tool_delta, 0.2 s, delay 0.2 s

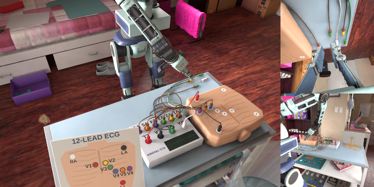R 253 722 895, 58 77 26, -51 8 86, 21. Base. Camera 860, 0 69 72, 100 0 0

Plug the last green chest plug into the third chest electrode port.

R528521550502476514500 B500500500
